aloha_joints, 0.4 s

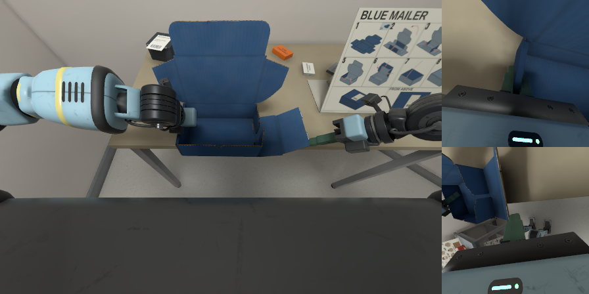R joints 137 84 -118 130 -79 47 39, 414 -269 71, 22 55 -81, 6 -84 -55, 0. L joints 119 36 -103 120 -127 76 89, 513 122 29, 46 -3 -89, -3 -100 1, 9. Torso joints 343. Base. Head 0 62. Camera 198 -1 444, 47 0 -88, 0 -100 0
[2.082, 0.631, -1.793, 2.092, -2.212, 1.328, 1.562, 0.08, 2.395, 1.458, -2.056, 2.266, -1.381, 0.821, 0.675, 0.00, 0.343, 0.000, 0.000, 0.000, 0.000, 1.082]

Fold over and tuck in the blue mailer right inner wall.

[2.070, 0.631, -1.803, 2.085, -2.233, 1.318, 1.566, 0.00, 2.511, 1.222, -1.964, 2.411, -1.669, 1.061, 1.217, 0.00, 0.343, 0.000, 0.000, 0.000, -0.001, 1.081]
